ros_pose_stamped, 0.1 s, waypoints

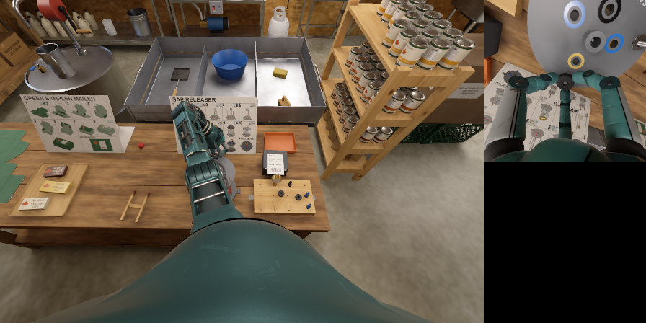R 577 130 203, 0 -1 -100, 0 100 -1, 27, tips 0 -22 151, 20 11 151, -18 10 152. Base. Head 1 57. Camera 99 2 900, 54 1 -84, 3 -100 0
pose: {position: {x: 0.5767, y: 0.1296, z: 0.2034}, orientation: {x: 0.001, y: 1.000, z: -0.003, w: 0.000}}
gripper: {position: 0.0268}
thumb: {thumb_x: 0.0000, thumb_y: -0.0220, thumb_z: 0.1507}
index: {index_x: 0.0196, index_y: 0.0113, index_z: 0.1510}
middle: {middle_x: -0.0177, middle_y: 0.0102, middle_z: 0.1515}
base: {forward: 0.0000, left: 0.0000, turn_left: 0.000}
head: {pan: 0.026, tilt: 1.001}

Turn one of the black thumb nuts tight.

pose: {position: {x: 0.5762, y: 0.1305, z: 0.2021}, orientation: {x: -0.295, y: 0.955, z: -0.001, w: 0.000}}
gripper: {position: 0.0260}
thumb: {thumb_x: 0.0000, thumb_y: -0.0216, thumb_z: 0.1505}
index: {index_x: 0.0192, index_y: 0.0115, index_z: 0.1509}
middle: {middle_x: -0.0173, middle_y: 0.0104, middle_z: 0.1514}
base: {forward: 0.0005, left: 0.0000, turn_left: -0.001}
head: {pan: 0.031, tilt: 1.001}
